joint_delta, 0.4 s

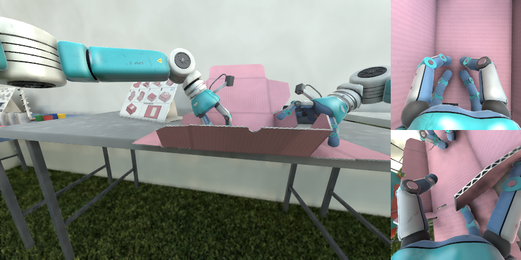R joints 64 50 -43 73 -55 79 -77, 541 -168 28, -16 82 -54, 15 -52 -84, 45, tips 0 -48 123, 99 0 105, 0 10 123, -98 0 106. L joints 85 37 -66 81 -79 60 -78, 551 -1 22, 6 -59 -80, -70 -60 39, 25, tips 0 18 123, 19 0 123, 0 -20 123, -19 0 123. Torso joints 261. Base. Head 10 14. Camera 170 16 118, 95 17 -25, 18 -98 0

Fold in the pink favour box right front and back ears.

R453540511628489423561499t500500500i498500502m500500500r499500500 L489495493495497498493506t500499500i500500500m500494503r467500504 T499 B500500500
